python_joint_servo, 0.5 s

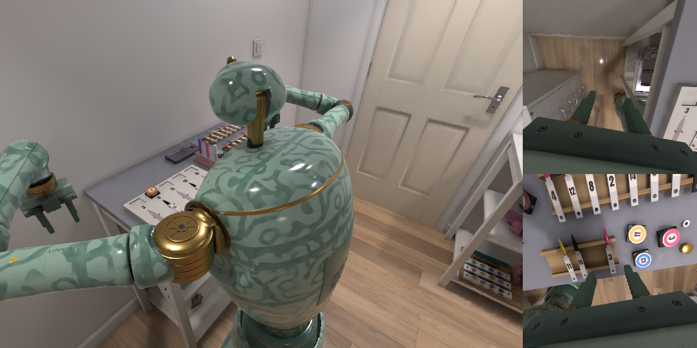R joints 112 96 -84 123 142 -126 71, 369 -442 88, 0 2 -100, 3 -100 -2, 50. L joints 108 55 -85 96 134 -121 72, 547 313 81, 0 0 -100, -19 -98 0, 50. Torso joints 207. Base. Camera -169 420 625, 44 -68 -59, -82 -57 3
right.servo_j([1.952, 1.668, -1.473, 2.153, 2.477, -2.192, 1.241])
right.gripper.move(0.050)
left.servo_j([1.880, 0.953, -1.477, 1.668, 2.343, -2.111, 1.251])
left.gripper.move(0.050)
torso.move(0.207)
base.move(0.000, 0.000, 0.000)

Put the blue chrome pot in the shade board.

right.servo_j([1.995, 1.753, -1.527, 1.984, 2.425, -2.215, 0.984])
left.servo_j([1.884, 0.954, -1.478, 1.670, 2.346, -2.114, 1.254])
torso.move(0.206)
